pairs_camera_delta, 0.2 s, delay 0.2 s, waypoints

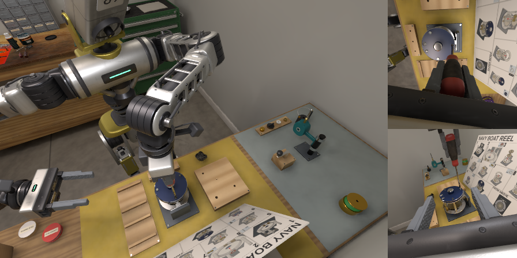R -283 155 489, 98 -4 21, 17 73 -66, 66. L -67 115 477, 5 66 75, 17 73 -66, 29. Base. Camera 692, -5 -66 -75

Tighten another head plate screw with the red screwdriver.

R: position x=+0 y=+0 z=+0 | L: position x=+0 y=+1 z=+0 rotation rx=-2.4 ry=-34.9 rz=-39.3 grip=-29 | base forward=+0 left=+0 turn_left=+0.0
